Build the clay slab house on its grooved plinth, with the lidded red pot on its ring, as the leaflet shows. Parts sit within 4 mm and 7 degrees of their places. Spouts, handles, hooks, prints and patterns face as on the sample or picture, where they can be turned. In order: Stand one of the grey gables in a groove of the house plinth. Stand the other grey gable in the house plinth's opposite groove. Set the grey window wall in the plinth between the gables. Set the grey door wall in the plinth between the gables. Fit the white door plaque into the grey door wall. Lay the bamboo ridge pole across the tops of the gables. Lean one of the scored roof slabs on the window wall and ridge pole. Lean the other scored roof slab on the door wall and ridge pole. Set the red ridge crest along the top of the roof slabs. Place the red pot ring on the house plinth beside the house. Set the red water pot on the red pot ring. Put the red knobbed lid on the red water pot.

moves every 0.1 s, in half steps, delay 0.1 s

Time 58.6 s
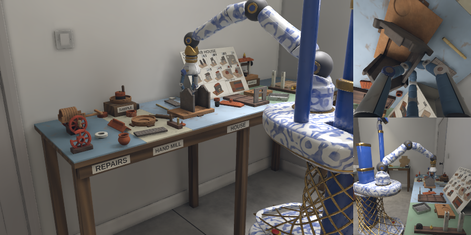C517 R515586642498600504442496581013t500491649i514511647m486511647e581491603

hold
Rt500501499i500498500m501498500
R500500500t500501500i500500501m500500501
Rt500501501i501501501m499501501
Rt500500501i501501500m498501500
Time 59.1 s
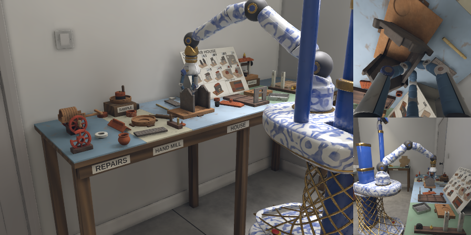C517 R514586643498600504442496581014t500489648i514511647m486511647e580491603

Rt500499500i502501500
Rt500498500i503501500m497501500
Rt500494499i506502500m494502500
Rt500486498i509503500m490503500
Rt500489498m493502499
Rt500494499i503500500m497500500
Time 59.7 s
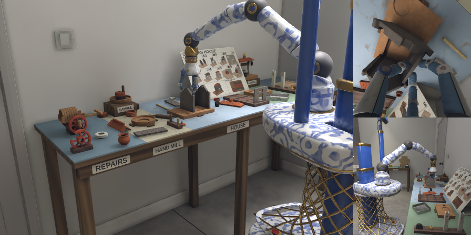C517 R514587643498600504442496581027t500483648i520513647m480513647e580491603

Ri499498500m501498500
Ri497497500m503498500
Ri497498500m503498500
hold
hold
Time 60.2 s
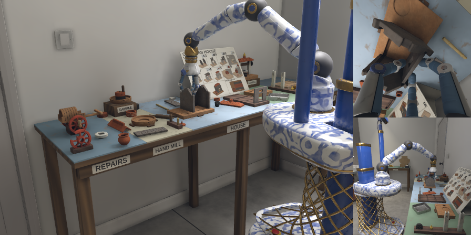C517 R514587643498600504442496581031t500476647i521512647m479512647e580491603

R500474500t500498500i502501500m498501500
R503448500
R516428502
R534426507
R564446513498500499500
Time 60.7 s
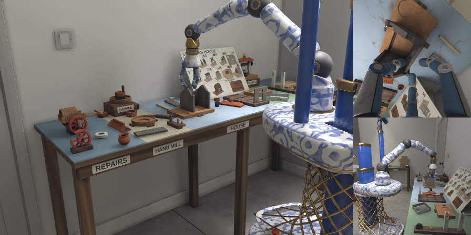C517 R517575643497600504442495581035t500475647i522513647m478513647e583488601

R591474517
R603494521
R607502522500500497500
R605506521498498496500
R607506522
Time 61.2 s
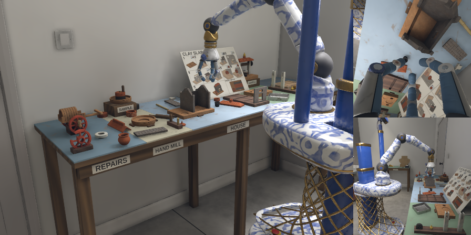C517 R541571648498600503442497581035t500474647i522513647m478513647e598476599

R605506521
R604508519498500496500
R605508521
R606508523
R605506521500500497500
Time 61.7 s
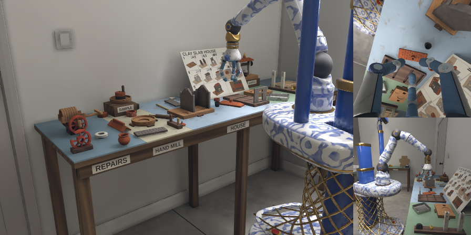C517 R569573654499600501441498581035t500474647i522513647m478513647e611470597

R604506519498500496500
R605508521
R603508521
R586506517
R564504513500500497500
